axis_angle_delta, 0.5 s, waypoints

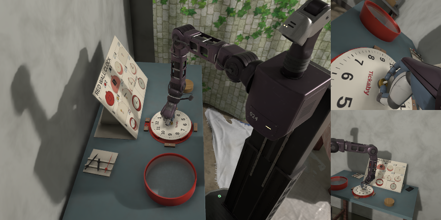R 172 -422 28, 0 0 -100, 90 43 0, 8, tips 15 24 90, 15 51 92, 6 38 53, -8 34 48, -18 34 44. Base. Camera 756 319 1092, -42 -56 -72, -81 59 1

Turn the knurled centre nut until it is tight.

position: 0.0 -0.1 -0.2; rotation: 0.00 0.00 -1.00 42.9; gripper: 0.0; thumb: -0.1 0.4 -0.2; index: 0.1 -0.4 -0.2; middle: 0.0 -0.1 0.2; ring: -0.1 0.1 0.2; little: 0.0 0.0 0.1
base: 0.0 0.0 0.0
